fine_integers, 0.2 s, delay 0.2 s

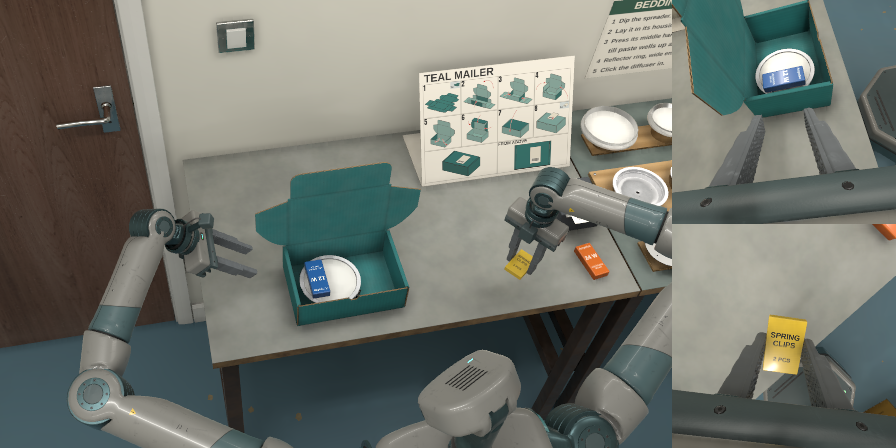R 551 -343 104, 0 0 -100, -81 -59 0, 44. L 627 283 168, 6 -71 -70, -100 0 -9, 50. Base. Camera -414 402 1623, 60 -18 -78, -23 -97 5
55080,-34314,10422,27971,-14245,-2,4402,62745,28314,16848,17553,-18137,8161,4974,0,0,0

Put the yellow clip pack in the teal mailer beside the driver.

55101,-34338,10774,27963,-14262,-6,4058,62790,28257,16836,17560,-18147,8148,4974,-12,3,-1
